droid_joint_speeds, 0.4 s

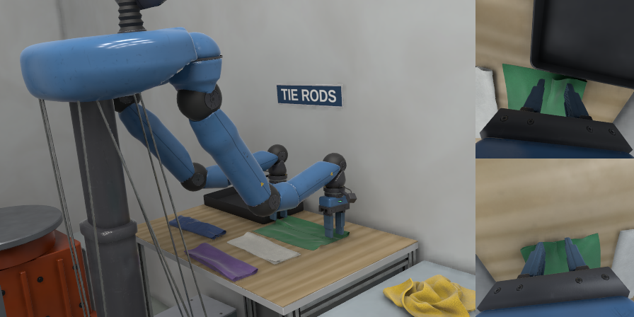R joints -3 25 78 0 -107 -87, 563 -190 894, -8 0 -100, -100 0 8, 40. L joints -15 28 73 1 -105 -75, 565 84 895, -7 0 -100, 100 -1 -7, 40. Torso joints 737. Base. Camera -686 -1379 1544, 58 78 -22, 79 -61 -9

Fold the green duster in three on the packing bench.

[-0.01, 0.22, -0.28, 0.01, 0.12, 0.01, 0.62, 0.03, 0.20, -0.26, 0.00, 0.11, -0.03, 0.62, 0.000, 0.000, 0.000, 0.000]
